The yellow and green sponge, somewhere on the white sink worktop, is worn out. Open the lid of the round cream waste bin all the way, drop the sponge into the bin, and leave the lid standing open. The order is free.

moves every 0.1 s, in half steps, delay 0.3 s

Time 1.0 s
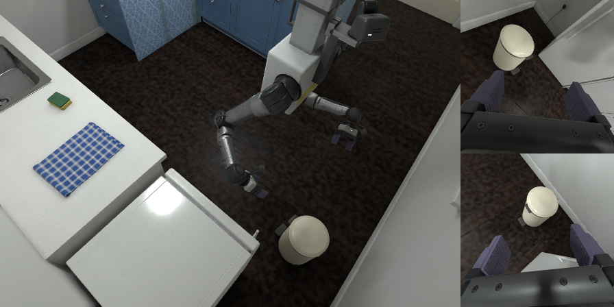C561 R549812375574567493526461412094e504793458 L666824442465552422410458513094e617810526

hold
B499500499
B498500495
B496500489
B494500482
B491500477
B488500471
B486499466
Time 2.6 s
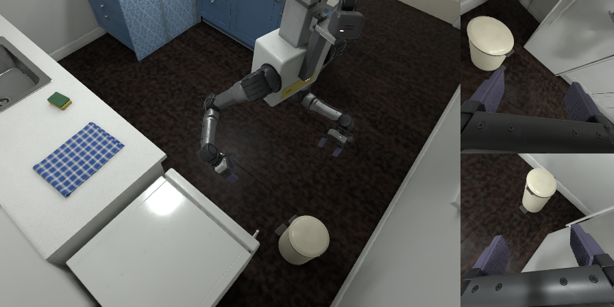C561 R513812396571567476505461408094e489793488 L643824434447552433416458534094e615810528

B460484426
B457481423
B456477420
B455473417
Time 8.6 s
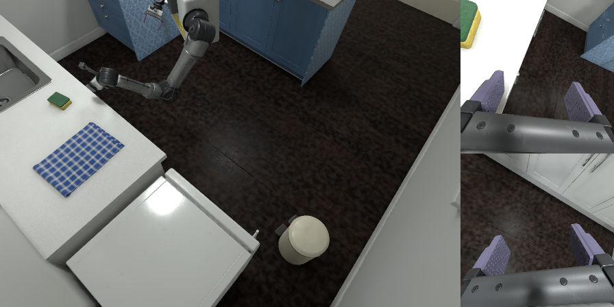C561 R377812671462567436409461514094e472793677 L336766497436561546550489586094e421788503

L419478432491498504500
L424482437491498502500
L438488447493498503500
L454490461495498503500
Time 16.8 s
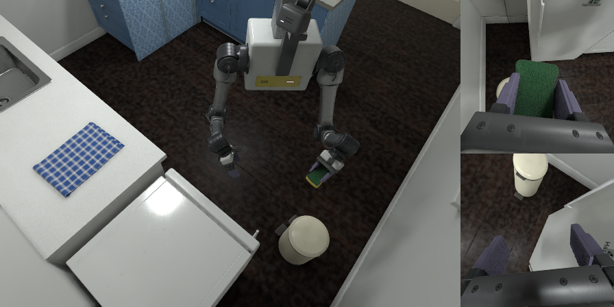C561 R530804390553579469492468406094e502810470 L615773371449570451436507577052e646800449

B528522550
B524518543
B521514537
B517510530
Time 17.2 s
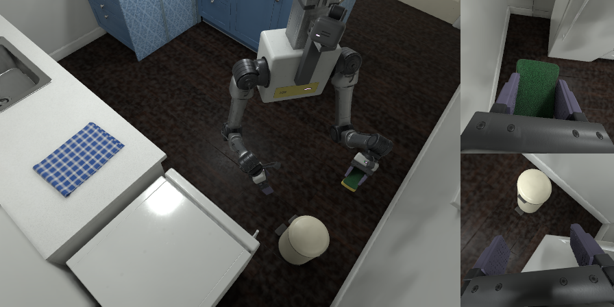C561 R563804373558579479508468406094e520810448 L650773368458570443424507565052e666800451

B513508523
B509505516
B505503509
hold
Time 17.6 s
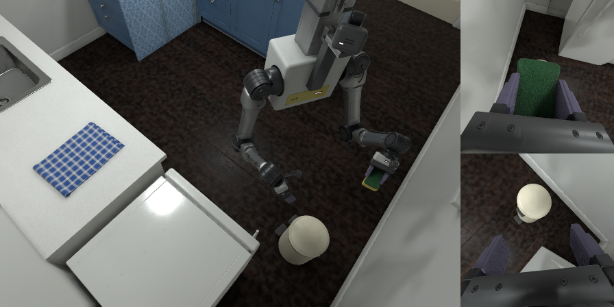C561 R582803365560579485518468407094e531810436 L669773369464570439418507557052e675800453

hold
hold
hold
hold
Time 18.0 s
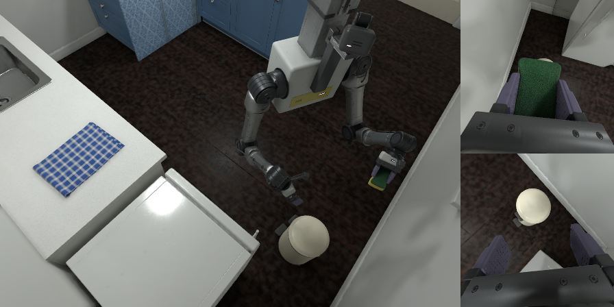C561 R587804363560579486520468407094e532810434 L673773370465570438417507555052e677800453

hold
hold
hold
R500502500 L500502500
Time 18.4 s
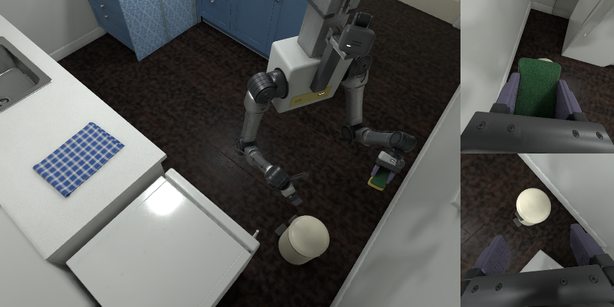C561 R586804363560579486520468407094e532810434 L673773370465570438417507555052e677800453

R500508500e500508500 L500508500e500508500
R500520500e500520500 L500520500e500520500
R500530500e500532498 L500530500e500532498
R500538500e500540500 L500538500e500540500
R500546500e500544502 L500546500e500544502
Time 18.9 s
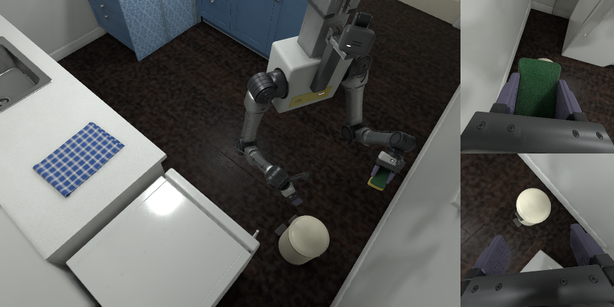C561 R586805363560579486520468407094e532812434 L673774370465570438417507555052e677802453

R500556500e498544508 L500556500e496548507
R500552502e499544506 L500552500e499546506
R500544502e500544502 L500544500e500544502
R500540498e500542498 L500540500e500542500
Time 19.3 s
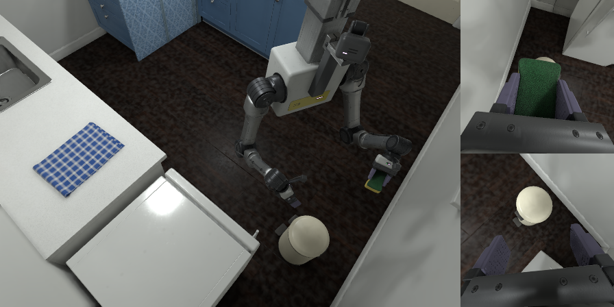C561 R586814363560579486520468407094e532821435 L673783370465570438417507555052e676811454

R500540498e500542498 L500540500e500542500
R500542500e500542500 L500542500e500542500
R500544502e500542500 L500544500e500544500
R500542500e500544500 L500542500e500542500
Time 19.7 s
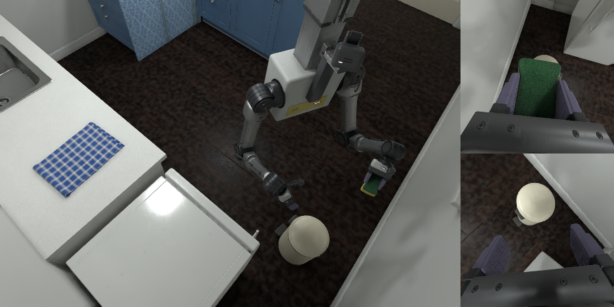C561 R586823363560579486520468407094e532830435 L673793370465570438417507555052e676820454

R500542500e500542500 L500542500e500544500
R500540498e500542498 L500540500e500542500
R500542500e500542500 L500542500e500542500
R500542500e500542500 L500544500e500542500
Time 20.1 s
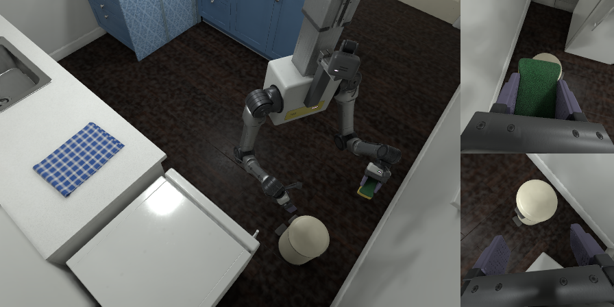C561 R586832363560579486520468407094e532839435 L673802370465570438417507555052e676829454

R500540500e500542498 L500540500e500542498
R500542500e500544500 L500542500e500544500
R500544500e500544500 L500542500e500544500
R500544500e500544500 L500544500e500544500
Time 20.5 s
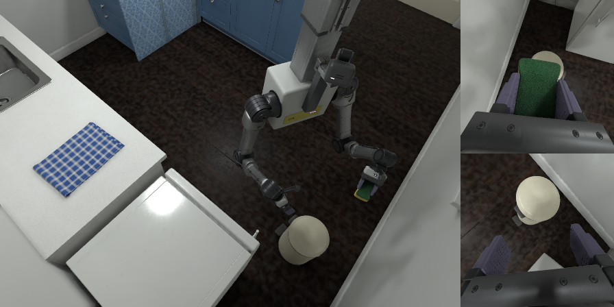C561 R586841363560579486520468407094e532848435 L673811370465570438417507555052e676838454

R500542500e500544498 L500542502e500544500
R500542500e500544500 L500542500e500544500
R500540500e500542498 L500540500e500542498
R500532500e501542494 L500532500e504538493
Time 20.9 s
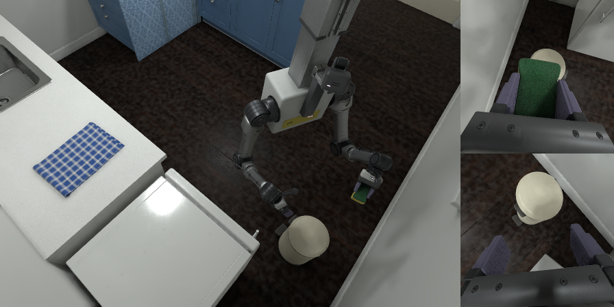C561 R586850363560579486520468407094e532857435 L673820370465570438417507555052e676847454

R500520500e502532492 L500520500e504528493
R500510500 L500510498
hold
R500502500 L500502500
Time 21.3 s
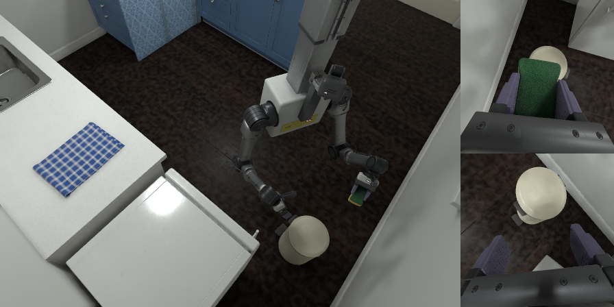C561 R586858363560579486520468407094e532865434 L673827370465570438417507555052e677855453

hold
hold
R524512514491498502500
R549524528483498504500
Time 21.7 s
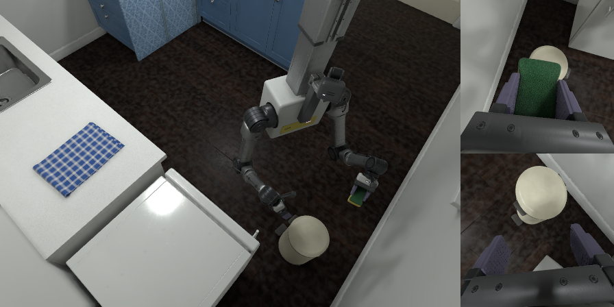C561 R586858363560579486520468407094e532865434 L673828370465570438417507555052e677855453

R568538542474496506500
R576546546470496507488
R572554545465494508500
R562564543465494508476
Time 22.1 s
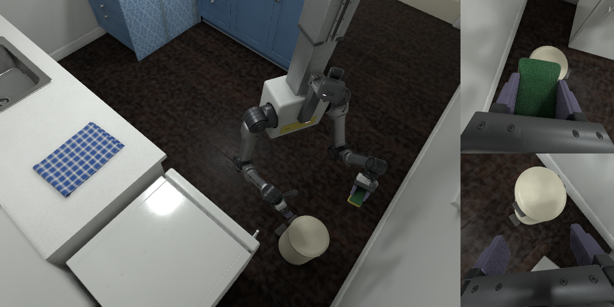C561 R593862367559579480521461410094e535866442 L673828370465570438417507555052e677855453

R548574540465494508500
R539582536465494508500e487492567
R526592531463494508500e479490557
R511596525465496508500e478490550
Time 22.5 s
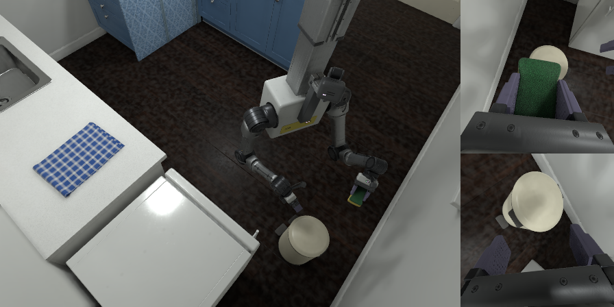C561 R607874376555575464528442423084e536866457 L673828370465570438417507555052e677855453

R498596518468496507500
R491590512472496508500
R488574509478496505500
R490554506485498505500
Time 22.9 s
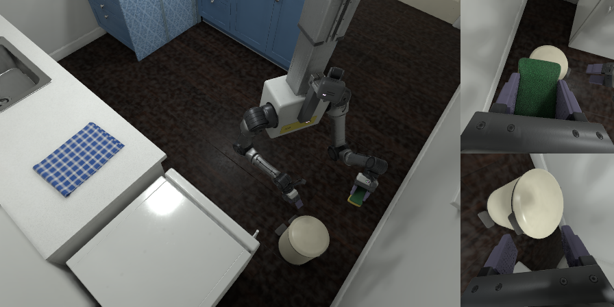C561 R612892382552567447535427441070e532864468 L673828370465570438417507555052e677855453

R493532503
R498512500498500502500
hold
hold
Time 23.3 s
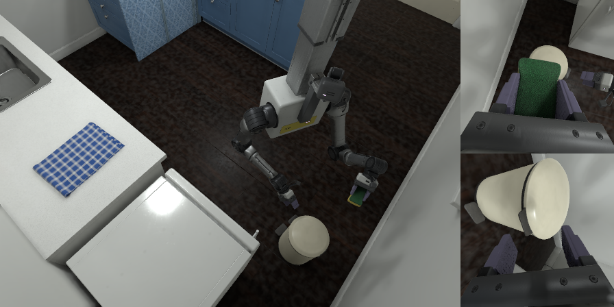C561 R610907384551561439539421453070e532863471 L673828370465570438417507555052e677855453

hold
R505522477498500498500
R513544454497500495500
R516556438
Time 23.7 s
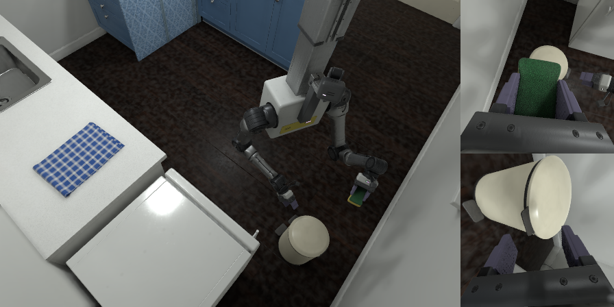C561 R610907384551561439539421454070e532863471 L673828370465570438417507555052e677855453

R518554439497500497500
R520546449
R521538462
R521530470
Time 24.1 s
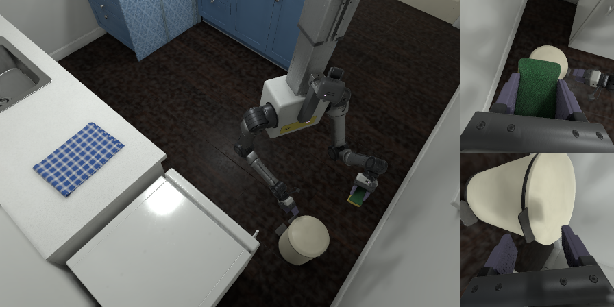C561 R613917373552558438537419455070e537866460 L673828370465570438417507555052e677855453

R520522474500500500500
R512496482e506500481
R506464493502500500497e491500496
R500432498503500503500e482500506
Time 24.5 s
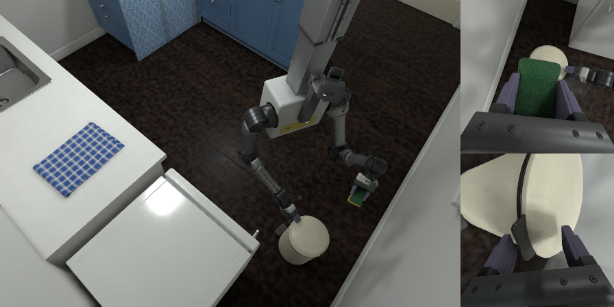C561 R617924366553558437537418456070e541866453 L673828370465570438417507555052e677855453

R505412495505500503500e487500505
R511402486505500503490e495500495
R518400477505500505482e508500483
R524402468505500505500e521500470
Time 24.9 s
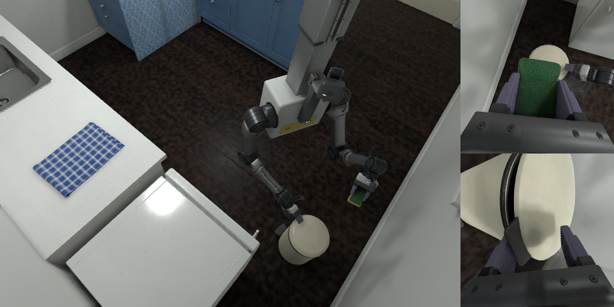C561 R618912364552560439538420454067e540867451 L673828370465570438417507555052e677855453

R531404462505500505490e534500459
R537410457505500505500e545498449
R542414450505500505489e553494438
R546422445505500503500e559488429
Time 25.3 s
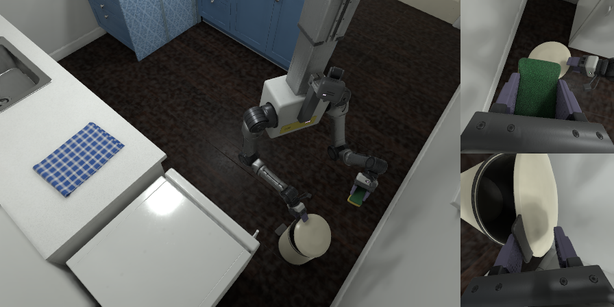C561 R622892359549564441541424450041e544867446 L673828370465570438417507555052e677855453

R551428440507500504491e565482425
R554438434507500506500e567476421
R557444431505500505500e568468417
R558454427505500505500
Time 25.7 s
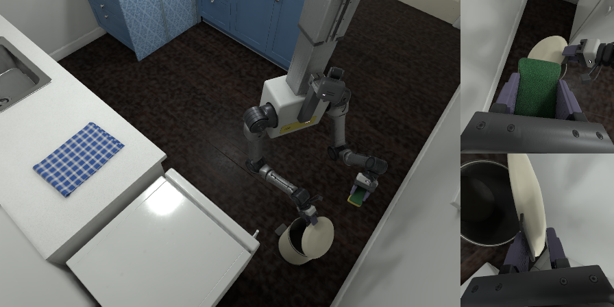C561 R630878350547568444543427448026e552865436 L673828370465570438417507555052e677855453

R560460426505500505500
R563468424505500505500
R565476425505500505500
R560486428505500503500
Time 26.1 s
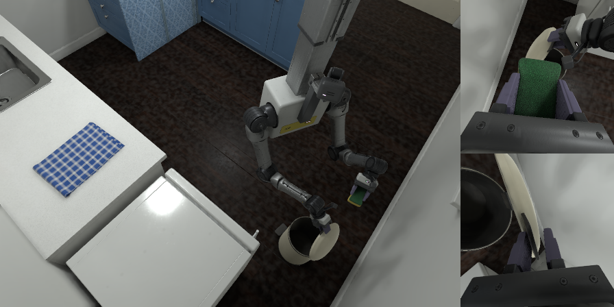C561 R643866333544573447547431444023e570856415 L673828370466570438417507555052e677855453

R554492436505500503500
R540498452503500503500
R527500465502500502500
R512504482
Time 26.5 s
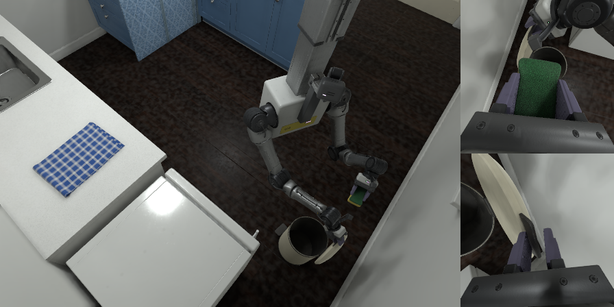C561 R655862320542576450548435442023e580847404 L673828370466570438417507555052e677855453

hold
hold
hold
R497492503500500500507 L488524497500498500500
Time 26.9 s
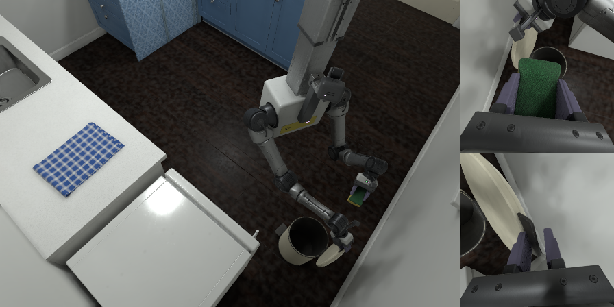C561 R659862314541577451550437441023e586838396 L673828370465570438417507555052e677855453

R491482510500500500521 L472552498502496500500
R483474519e484518509 L456576496503494503500
R474472523500500498535e479520510 L448586494503492503500
R465474519501504496500 L447592490502492502500
